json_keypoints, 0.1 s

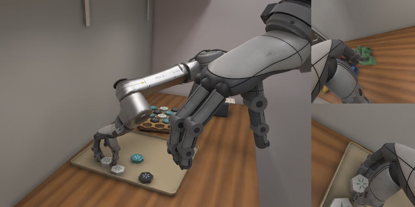R 698 -492 22, 0 0 -100, 65 -76 0, 38, tips 14 22 135, 26 77 136, 7 76 136, -11 43 71. L 613 5 351, 0 0 -100, -100 0 0, 104, tips 9 10 133, 25 -112 135, 6 -113 135, -11 -113 131. Base. Camera 793 254 514, -31 -88 -36, -95 32 4
{"right": {"points": [697.2, -492.1, 142.0, 678.8, -469.9, 22.0, 716.4, -514.0, 22.0], "thumb": [13.9, 22.3, 134.6], "index": [26.0, 76.6, 135.7], "middle": [6.7, 76.5, 135.7], "ring": [-10.5, 43.5, 71.3]}, "left": {"points": [613.4, 4.7, 470.8, 551.3, 5.0, 351.0, 675.0, 4.9, 350.7], "thumb": [8.8, 9.9, 133.1], "index": [24.9, -112.4, 134.9], "middle": [6.5, -112.6, 135.3], "ring": [-11.3, -113.2, 131.3]}, "base": [0.0, 0.0, 0.000]}

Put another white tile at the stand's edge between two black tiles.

{"right": {"points": [697.0, -492.9, 142.4, 683.6, -476.5, 22.4, 711.1, -508.7, 22.4], "thumb": [14.9, 31.3, 132.6], "index": [25.0, 73.6, 134.7], "middle": [6.7, 75.5, 134.7], "ring": [-10.5, 43.5, 68.3]}, "left": {"points": [613.5, 4.5, 470.8, 551.2, 4.8, 351.0, 674.9, 4.8, 350.7]}, "base": [0.1, 0.1, 0.000]}
